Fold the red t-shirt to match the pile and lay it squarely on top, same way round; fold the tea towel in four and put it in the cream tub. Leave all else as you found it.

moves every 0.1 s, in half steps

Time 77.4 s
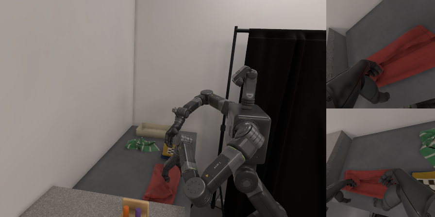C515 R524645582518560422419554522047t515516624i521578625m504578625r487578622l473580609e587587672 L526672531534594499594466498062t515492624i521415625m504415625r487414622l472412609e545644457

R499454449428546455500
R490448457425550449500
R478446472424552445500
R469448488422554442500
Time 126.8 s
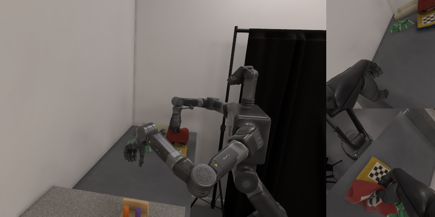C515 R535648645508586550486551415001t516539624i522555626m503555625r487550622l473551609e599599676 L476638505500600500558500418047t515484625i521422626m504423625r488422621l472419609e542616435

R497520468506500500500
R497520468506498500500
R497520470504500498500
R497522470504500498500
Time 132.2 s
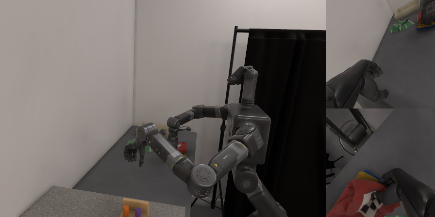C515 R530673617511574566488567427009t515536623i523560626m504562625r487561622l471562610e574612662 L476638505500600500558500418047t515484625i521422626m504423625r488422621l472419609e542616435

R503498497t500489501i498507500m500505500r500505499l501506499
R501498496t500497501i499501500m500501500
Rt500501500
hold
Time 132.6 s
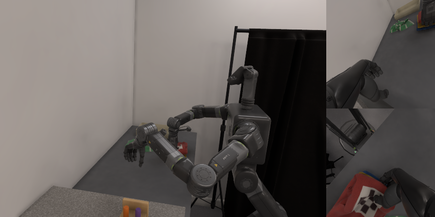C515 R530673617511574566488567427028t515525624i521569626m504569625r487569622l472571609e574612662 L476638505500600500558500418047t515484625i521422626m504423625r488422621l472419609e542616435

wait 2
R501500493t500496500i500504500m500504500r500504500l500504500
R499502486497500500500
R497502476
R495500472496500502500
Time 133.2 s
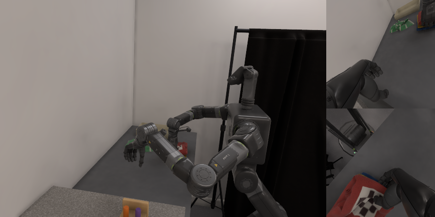C515 R529673614511575565488566426035t515522624i521572626m504572625r487572622l472574609e572613660 L476638505500600500558500418047t515484625i521422626m504423625r488422621l472419609e542616435

R497500470493500502500r500501500
R497498470490500502500
R498492469487500502500
R498486469485500502500
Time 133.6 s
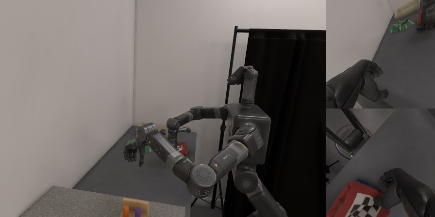C515 R528673607510579560487561422036t515521624i521572626m504573625r487573622l472574609e570614659 L476638505500600500558500418047t515484625i521422626m504423625r488422621l472419609e542616435

R500480476483500504500
R502478483483500504500
R504478493486500504500
R504476495487500502500
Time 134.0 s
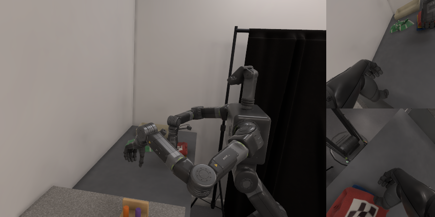C515 R528669603508586551486551415036t515521624i521572626m504573625r487573622l472574609e572614660 L476638505500600500558500418047t515484625i521422626m504423625r488422621l472419609e542616435

R504474498489500501500
R504470498490500502500
R507468498489500504500
R507466498489500504500
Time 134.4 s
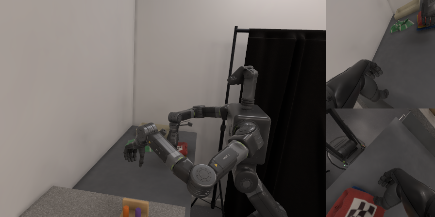C515 R529664602507590544486544412036t515521624i521572626m504573625r487573622l472574609e575612662 L476638505500600500558500418047t515484625i521422626m504423625r488422621l472419609e542616435

R507464501489500501500
R506462500489500501500
R506464500490500502500e512484511
R506468500493500502500e508480509
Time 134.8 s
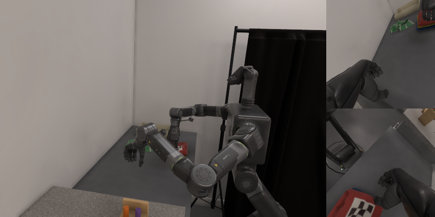C515 R530657602506593537485537408036t515521624i521572626m504573625r487573622l472574609e578610665 L476638505500600500558500418047t515484625i521422626m504423625r488422621l472419609e542616435

R506474500494500500500e506484508
R504482501e505496504
R503488500497500500500
hold
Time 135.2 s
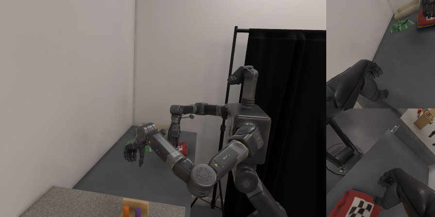C515 R530653602505594534485534407036t515521624i521572626m504573625r487573622l472574609e579608666 L476638505500600500558500418047t515484625i521422626m504423625r488422621l472419609e542616435

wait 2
Ri500501500
Rt515506500i501510500m500505501r500501500
Rt541526492i502534496m500526503r499512501l499505500
Rt551546477i505558482m500551497r498530500l496514498
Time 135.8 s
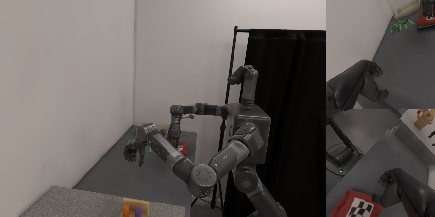C515 R530653602506594534485534407040t533528624i522586626m504581627r487576622l472576609e579608666 L476638505500600500558500418047t515484625i521422626m504423625r488422621l472419609e542616435

Rt536561461i504553477m500564483r496558485l491535488
Rt501561455i504535476m500549478r496555477l491536483
Rt487539470i502515486r497537478l494528483
Ri501506493m501510491
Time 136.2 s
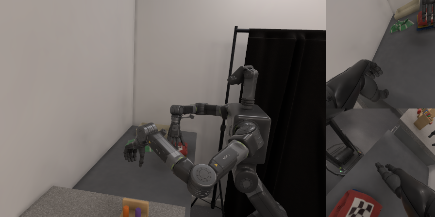C515 R530653602506594534485534407033t567594581i526639602m504645611r483635606l463611596e579608666 L476638505500600500558500418047t515484625i521422626m504423625r488422621l472419609e542616435

Rt493505497m501507493r500505495l499506494
R503498503i500501499l499502497
R509498511496502502500l499502497
R516498522490502502500t499500501r500501499l499502497
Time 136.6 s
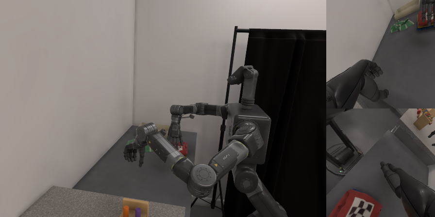C515 R531653602505594533485533407030t556604574i527644597m505654602r482644598l461621588e580608667 L476638505500600500558500418047t515484625i521422626m504423625r488422621l472419609e542616435

R522502535483502504500
R528506546478502504500
R530508548475502504500l500501499
R528512546475502504500
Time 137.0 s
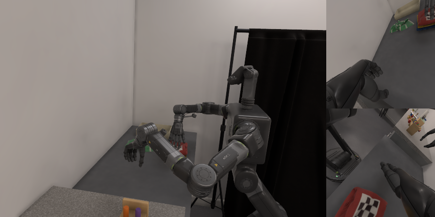C515 R536654610503598518483518403030t555604575i527644597m505654602r482645597l460622585e595607673 L476638505500600500558500418047t515484625i521422626m504423625r488422621l472419609e542616435

R527514542475502504500
R525516541476502506500
R522518538476502506500
R519520536475502504500
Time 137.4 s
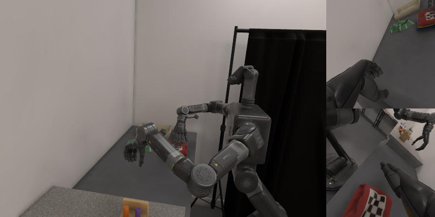C515 R540658618500600500481500402030t555604575i527644597m505654602r482645597l460623585e610605677 L476638505500600500558500418047t515484625i521422626m504423625r488422621l472419609e542616435

R518522534475500504500
R516526533475500504500
R516530530475500504500
R515536529473500506500
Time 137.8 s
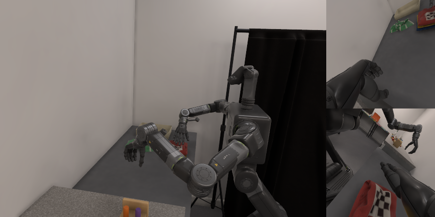C515 R543663625497598481481481404030t555604575i527644597m505654602r482645597l460623585e618603678 L476638505500600500558500418047t515484625i521422626m504423625r488422621l472419609e542616435

R515542529475500507500
R513544528476500506500
R510540522478500504500
R508536515480500504500
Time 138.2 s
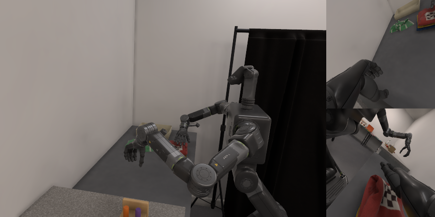C515 R545672630493593464482463409030t555604575i527644597m505654602r482645597l460623585e619606678 L476638505500600500558500418047t515484625i521422626m504423625r488422621l472419609e542616435

R506528511486500504500
R505520507492500503500
R502510501496500502500
hold
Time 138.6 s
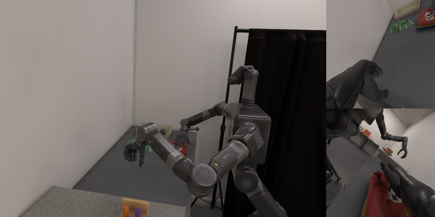C515 R546677632491590457482456412030t555604575i527644597m505654602r482645597l460623585e618609677 L476638505500600500558500418047t515484625i521422626m504423625r488422621l472419609e542616435

hold
hold
hold
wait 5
Re505516497
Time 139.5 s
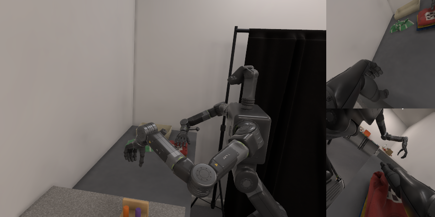C515 R546677631491590457482456412030t555604575i527644597m505654602r482645597l460623585e618609677 L476638505500600500558500418047t515484625i521422626m504423625r488422621l472419609e542616435

Re510524495
Re511526494
Re508524494
Re509528492
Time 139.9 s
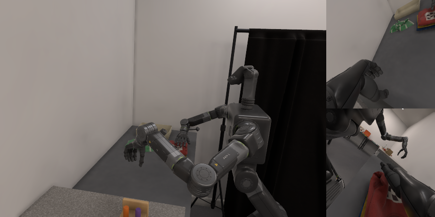C515 R546677631491590457483456412030t555604575i527644597m505654602r482645597l460623585e621613676 L476638505500600500558500418047t515484625i521422626m504423625r488422621l472419609e542616435

Re511530491
R500498497e512532489
Re511534488
Re510540485
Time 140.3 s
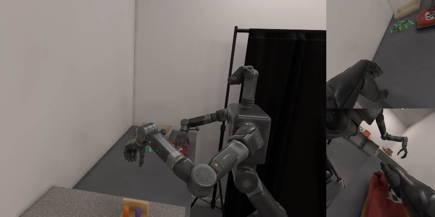C515 R546677631491590457482456412030t555604575i527644597m505654602r482645597l460623585e623620674 L476638505500600500558500418047t515484625i521422626m504423625r488422621l472419609e542616435

Re510542482
Re508532485
hold
R500498500
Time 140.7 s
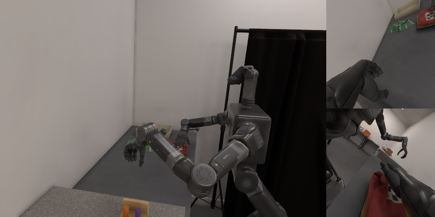C515 R546677631491590457482456412030t555604575i527644597m505654602r482645597l460623585e625626671 L476638505500600500558500418047t515484625i521422626m504423625r488422621l472419609e542616435

hold
hold
R498502499
R497506497
R493510496
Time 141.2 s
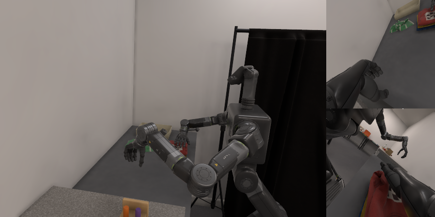C515 R545678631491590457482456412030t555604575i527644597m505654602r482645597l460623585e624627671 L476638505500600500558500418047t515484625i521422626m504423625r488422621l472419609e542616435

R490512496
R493516496
R495518496
R496516499
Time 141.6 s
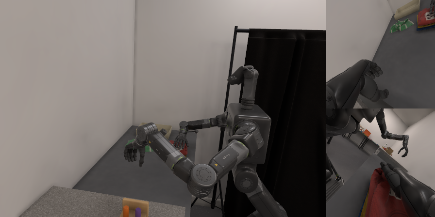C515 R544681631491590457482456412030t555604575i527644597m505654602r482645597l460623585e622630669 L476638505500600500558500418047t515484625i521422626m504423625r488422621l472419609e542616435

R496514499
R498516499
R501518498
R503518497
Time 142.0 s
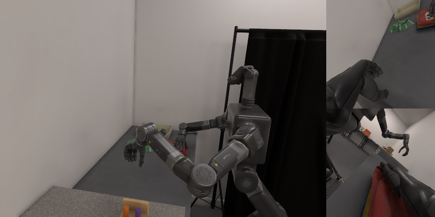C515 R543685630491590457482456412030t555604575i527644597m505654602r482645597l460623585e621632668 L476638505500600500558500418047t515484625i521422626m504423625r488422621l472419609e542616435

R503516497
R504516498
R504516498
R504516498
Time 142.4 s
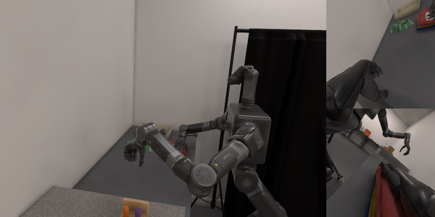C515 R544689630491590457482456412030t555604575i527644597m505654602r482645597l460623585e621634667 L476638505500600500558500418047t515484625i521422626m504423625r488422621l472419609e542616435

R504512498
R504510498
R504506498
hold
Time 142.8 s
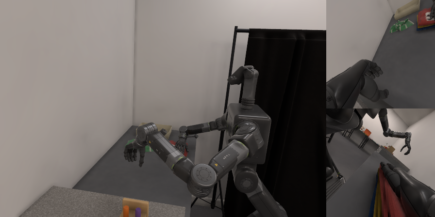C515 R545691630491590457482456412030t555604575i527644597m505654602r482645597l460623585e622635666 L476638505500600500558500418047t515484625i521422626m504423625r488422621l472419609e542616435

R503500500
hold
Ri500499500
hold
hold
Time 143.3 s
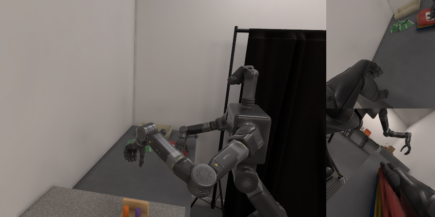C515 R545691630491590457482456412030t555604575i527643597m505654602r482645597l460623585e622635666 L476638505500600500558500418047t515484625i521422626m504423625r488422621l472419609e542616435

hold
R500500500
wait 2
Rt500500499
hold
Rt500501499
Rr500499501
R501502498i500501500
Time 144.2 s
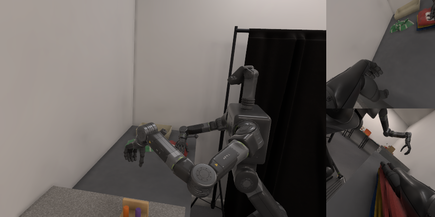C515 R545691630491590457482456412029t556604574i527643596m505654602r482645597l460623585e622635666 L476638505500600500558500418047t515484625i521422626m504423625r488422621l472419609e542616435

R502504501501500498500
R502508501504500498500t501499501i500500501
R500508500
R500508500503500500500i500499501
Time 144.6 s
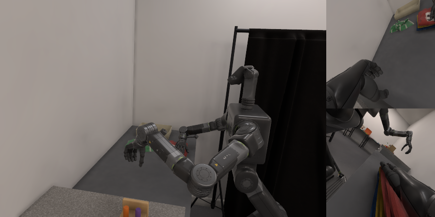C515 R545692630492590458482457411031t557604574i527645596m505654601r482645597l460624584e621636666 L476638505500600500558500418047t515484625i521422626m504423625r488422621l472419609e542616435

R502510501504500498500t499500500i500498502m499499501l500499501
hold
Ri500498501
Ri500498501m500498501l500499502
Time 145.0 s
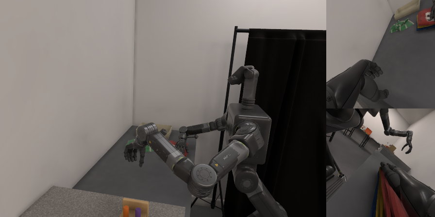C515 R545693630492591458482458411030t555604574i527645596m504654601r482646596l460623584e621636666 L476638505500600500558500418047t515484625i521422626m504423625r488422621l472419609e542616435

Ri500498501r500498502
Ri500498500r500498503l500498502
Rl499499500
Ri501498500m500499502l499499501
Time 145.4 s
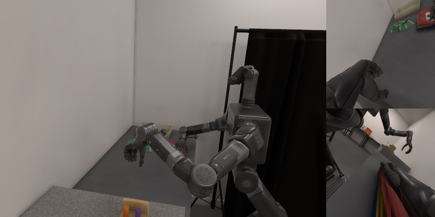C515 R545693630491591459482458411030t555604574i527644595m504653601r482646596l460624584e621636666 L476638505500600500558500418047t515484625i521422626m504423625r488422621l472419609e542616435

Rl500498502
Ri500496503r500496504
hold
R503508500i500497504l500498502
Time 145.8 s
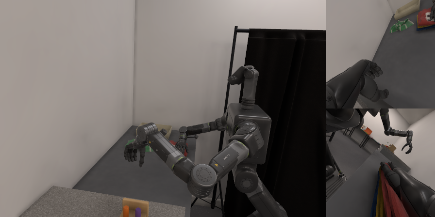C515 R545693630491591459483458411029t555604574i527642595m504653602r482645597l460623585e621636666 L476638505500600500558500418047t515484625i521422626m504423625r488422621l472419609e542616435

hold
Rl500498503
Ri500497505r500496504
R502504501
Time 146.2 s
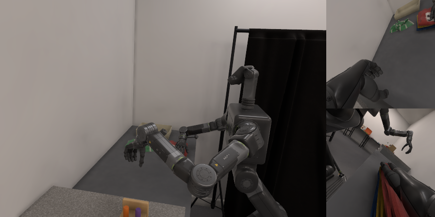C515 R545693630491591459482458411029t555604574i527643597m504653602r482645597l460623585e621636666 L476638505500600500558500418047t515484625i521422626m504423625r488422621l472419609e542616435

R502498501i501498503
R502488501504502498500m499499501
R502478501504504498500
R500470500501506498500i500499501
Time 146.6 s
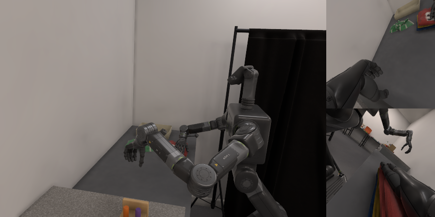C515 R545690631491591460481459411028t555604574i527642599m504652603r482642600l460621587e623634667 L476638505500600500558500418047t515484625i521422626m504423625r488422621l472419609e542616435

R500466500i500501500m500501499r500500501l500500499
R500466497500504500500i499502498m501501499r500502498l500501498
R498472499500504500500r500503497
R498476499500504500500
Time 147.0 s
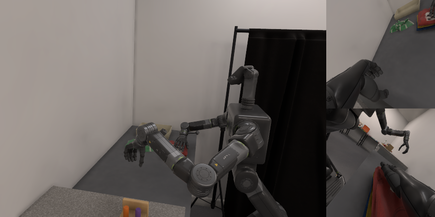C515 R544684631490591460478459412028t555604574i526641600m504653602r482644598l460622586e624630669 L476638505500600500558500418047t515484625i521422626m504423625r488422621l472419609e542616435

R497480500500504500500i500499500
R494484500500504500500i500499500l500501500
R489486501i501503496
R482488503
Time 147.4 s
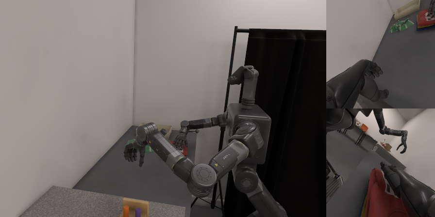C515 R543681631489591461476459412027t555604574i526639602m505653602r482645597l460623585e625629670 L476638505500600500558500418047t515484625i521422626m504423625r488422621l472419609e542616435

R475490504e479504500
R472492505
R469492505i500503496
R469494505i500503496
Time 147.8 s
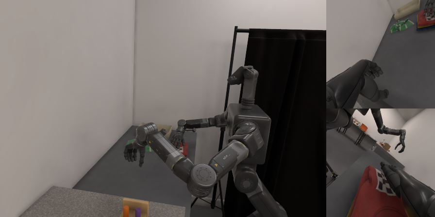C515 R536679632490591460476459412028t555604574i527640601m505653602r482645597l460623585e619631669 L476638505500600500558500418047t515484625i521422626m504423625r488422621l472419609e542616435

R469498505
R470502503
R472504505
R472508505
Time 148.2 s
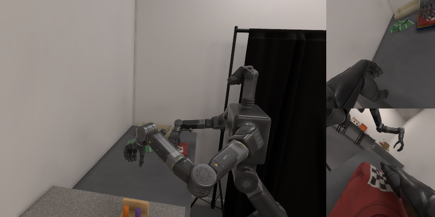C515 R530680633490591460476459412028t555604574i526640601m505653602r482645597l460623585e613634667 L476638505500600500558500418047t515484625i521422626m504423625r488422621l472419609e542616435

R475510504
R479514503
R489514501
R494516500
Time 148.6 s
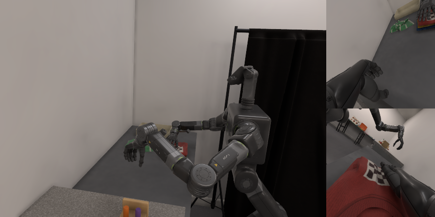C515 R526683634490591460476459412028t555604574i526641601m505653602r482645597l460623585e608637665 L476638505500600500558500418047t515484625i521422626m504423625r488422621l472419609e542616435

R497518500
R498522499
R501524498
R501526498
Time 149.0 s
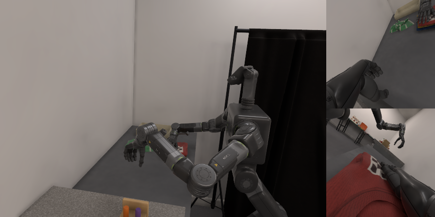C515 R526688634490591460476459412028t555604574i526641601m505653602r482645597l460623585e607639663 L476638505500600500558500418047t515484625i521422626m504423625r488422621l472419609e542616435

R501524498i500499500
R501520498i500503496
R502516501i500500499
R502516501i501503495
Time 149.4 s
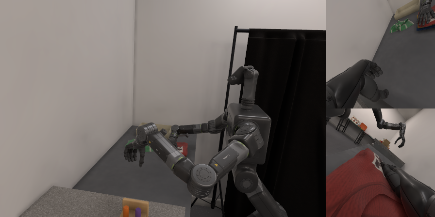C515 R525692634489591459476458412029t555604574i526642599m505653602r482645597l460623585e606641662 L476638505500600500558500418047t515484625i521422626m504423625r488422621l472419609e542616435

Ri501501498
Ri501501497
Ri501501497m499500500r500499501
Ri501501496
Ri501501495
